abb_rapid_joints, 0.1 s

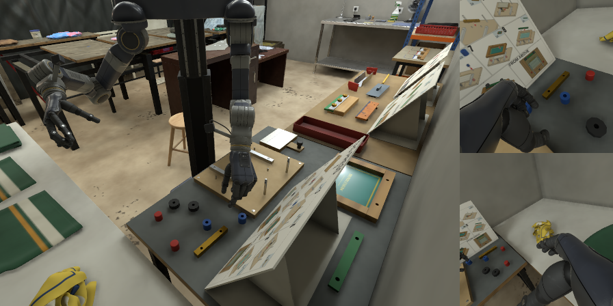R joints 89 47 -64 104 82 -68 29, 481 -302 221, 20 74 -64, 97 -26 0, 96, tips 15 -12 123, 21 106 124, 4 106 125, -13 107 122, -28 104 102. L joints -5 33 -1 75 4 -66 29, 636 109 58, 9 -36 -93, -96 -26 1, 27, tips 15 -18 124, 15 -75 125, 6 -44 74, -10 -40 66, -21 -39 60. Torso joints 620. Base. Camera 1129 81 561, -82 6 -58, 8 100 -1
T_ROB_R: MoveAbsJ [88.5,47.3,-64.4,104.2,81.5,-68.2,29.4], vmax, fine, tool0;
T_ROB_R: g_MoveTo 96.0;
T_ROB_R: Set_thumb [15.0,-12.0,123.1];
T_ROB_R: Set_index [21.1,105.6,124.2];
T_ROB_R: Set_middle [4.0,106.3,125.3];
T_ROB_R: Set_ring [-12.5,106.7,121.6];
T_ROB_R: Set_little [-28.1,104.4,102.2];
T_ROB_L: MoveAbsJ [-5.0,32.5,-1.2,75.3,4.1,-66.0,28.7], vmax, fine, tool0;
T_ROB_L: g_MoveTo 26.7;
T_ROB_L: Set_thumb [14.7,-17.9,123.9];
T_ROB_L: Set_index [15.3,-75.3,125.2];
T_ROB_L: Set_middle [6.2,-43.8,73.9];
T_ROB_L: Set_ring [-9.6,-40.4,66.3];
T_ROB_L: Set_little [-21.0,-38.7,59.9];
Set_torso [619.9];
Set_base [0.0,0.0,0.0];

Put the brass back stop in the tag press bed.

T_ROB_L: MoveAbsJ [-8.1,35.3,0.3,69.0,-0.2,-59.4,40.1], vmax, fine, tool0;
T_ROB_L: Set_thumb [14.8,-18.0,123.9];
T_ROB_L: Set_middle [5.9,-43.7,73.3];
T_ROB_L: Set_ring [-9.6,-40.4,66.4];
T_ROB_L: Set_little [-21.2,-39.2,59.5];
Set_base [-0.2,-0.2,0.0];
